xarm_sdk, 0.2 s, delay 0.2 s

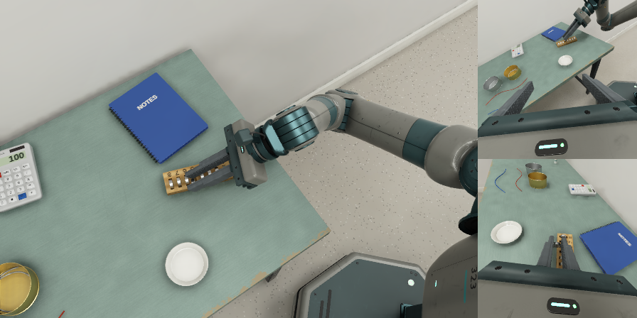R 618 -196 64, 73 31 -61, 39 -92 -1, 19. L 549 242 209, 29 -75 -60, -95 -30 -9, 128. Camera 469 102 896, 7 -40 -91, -98 -19 1
right.set_servo_cartesian([618.2, -195.6, 64.1, -179.4, -52.2, 22.5])
right.set_gripper_position(128)
left.set_servo_cartesian([549.4, 242.0, 208.8, -171.6, -52.6, -79.4])
left.set_gripper_position(850)

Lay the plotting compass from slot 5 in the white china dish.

right.set_servo_cartesian([595.6, -100.5, 74.4, -178.8, -44.7, 7.8])
right.set_gripper_position(117)
left.set_servo_cartesian([549.8, 242.8, 208.4, -171.6, -52.7, -79.5])
